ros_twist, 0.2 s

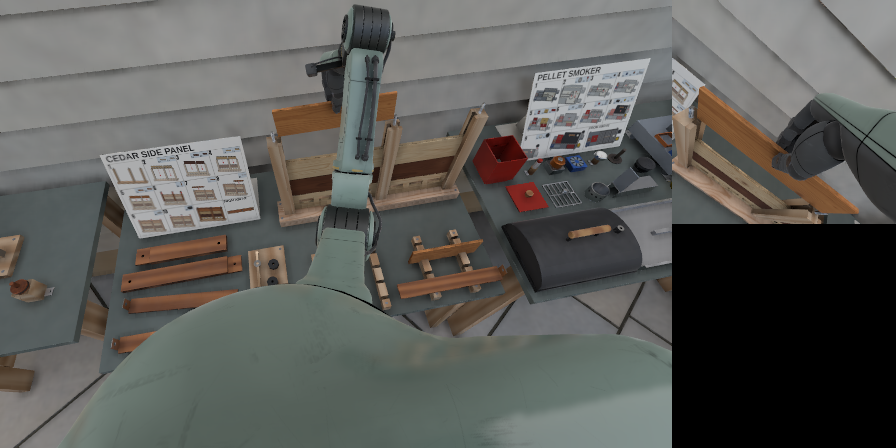R 692 -288 1150, -1 0 -100, 99 -12 -1, 4, tips 20 44 149, 27 67 151, 6 66 150, -16 63 146. Base. Head -24 60. Camera 91 -27 1688, 46 -20 -87, -40 -92 0

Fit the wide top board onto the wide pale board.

twist: {linear: {x: 0.001, y: -0.002, z: -0.046}, angular: {x: 0.00, y: 0.04, z: 0.04}}
gripper: {position: 0.000}
thumb: {thumb_x: 0.000, thumb_y: 0.000, thumb_z: 0.000}
index: {index_x: 0.000, index_y: 0.000, index_z: 0.000}
middle: {middle_x: 0.000, middle_y: 0.000, middle_z: 0.000}
ring: {ring_x: 0.000, ring_y: 0.000, ring_z: 0.000}
cmd_vel: {linear: {x: 0.000, y: 0.000}, angular: {z: 0.00}}
head: {pan: 0.00, tilt: 0.00}
